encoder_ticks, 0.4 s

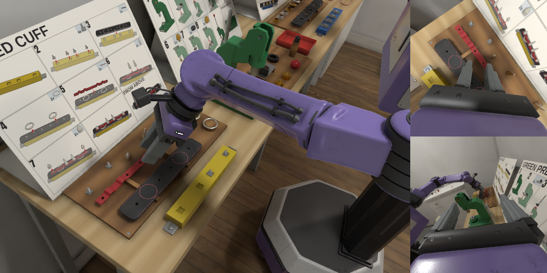R joints 126 39 35 88 61 -73 96, 563 -84 276, 2 100 -7, 98 -3 -22, 94. L joints 118 78 52 103 44 77 46, 546 489 78, 39 29 -87, 60 -80 0, 30. Torso joints 687. Camera 303 858 574, 23 -67 -71, -91 -41 10
3480,2492,2451,3049,2746,1220,3138,94,3390,2939,2641,3216,2548,2927,2571,30,687

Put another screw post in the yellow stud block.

3483,2492,2451,3050,2745,1219,3140,94,3281,2794,2686,2967,2713,2763,2461,30,686
